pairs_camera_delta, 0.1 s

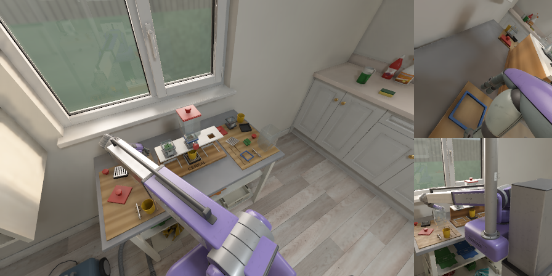R -419 113 1040, -2 71 71, 86 -34 37, 78, tips 15 1 122, 24 94 122, 6 94 123, -9 31 78, -19 32 70. Base. Camera 874, 0 -71 -71

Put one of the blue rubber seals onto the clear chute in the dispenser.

position x=+0 y=+11 z=+10 rotation rx=+0.1 ry=+2.1 rz=+0.8 grip=-1 thumb thumb_x=+0 thumb_y=+0 thumb_z=+0 index index_x=+0 index_y=+0 index_z=+0 middle middle_x=+0 middle_y=-1 middle_z=+0 ring ring_x=+0 ring_y=+0 ring_z=+0 little little_x=+0 little_y=+1 little_z=+0 | base forward=+0 left=+0 turn_left=+0.0
